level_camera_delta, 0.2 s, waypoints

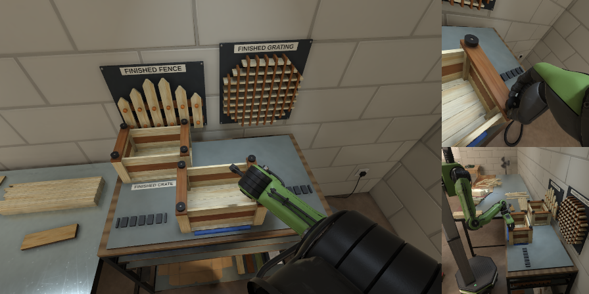R 146 644 367, -8 100 -1, 81 7 58, 21, tips 13 26 124, 25 62 125, 6 64 124, -10 43 56. Base. Head -35 47. Camera 1685, 0 73 68, 100 0 0

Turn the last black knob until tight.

R499500498500499501485t505533488i497488496m499487496r500500500 B500500500
